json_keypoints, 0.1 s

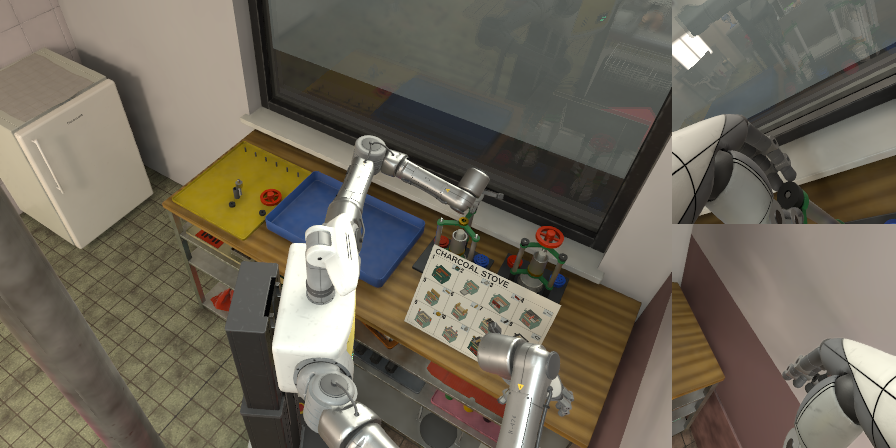R 534 -176 1254, 0 0 -100, 100 0 0, 104, tips 9 -10 133, 25 112 135, 6 113 135, -11 113 131. L 519 627 1038, 2 -1 -100, -23 -97 0, 26, tips 15 -29 134, 26 -72 135, 7 -71 135, -11 -43 71. Base. Camera 160 -740 2407, -6 67 -74, 100 8 -1
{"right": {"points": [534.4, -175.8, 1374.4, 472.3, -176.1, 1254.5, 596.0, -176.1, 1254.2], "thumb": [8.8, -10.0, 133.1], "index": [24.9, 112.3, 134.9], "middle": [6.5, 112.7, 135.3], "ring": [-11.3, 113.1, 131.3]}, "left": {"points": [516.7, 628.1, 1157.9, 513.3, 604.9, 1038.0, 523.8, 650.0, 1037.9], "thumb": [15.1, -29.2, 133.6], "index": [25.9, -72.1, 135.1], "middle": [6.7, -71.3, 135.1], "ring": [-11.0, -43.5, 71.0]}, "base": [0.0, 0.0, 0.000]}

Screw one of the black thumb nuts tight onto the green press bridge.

{"right": {"points": [533.8, -176.6, 1374.5, 471.6, -176.8, 1254.7, 595.3, -176.8, 1254.4], "thumb": [8.8, -9.9, 133.1], "middle": [6.5, 112.7, 135.4], "ring": [-11.4, 113.0, 131.4]}, "left": {"points": [517.4, 626.0, 1157.3, 516.2, 612.4, 1037.3, 519.9, 639.5, 1037.3], "thumb": [15.9, -35.5, 134.5], "index": [25.9, -68.0, 135.1], "middle": [6.7, -70.2, 135.2], "ring": [-10.9, -43.5, 70.8]}, "base": [0.1, -0.1, -0.001]}
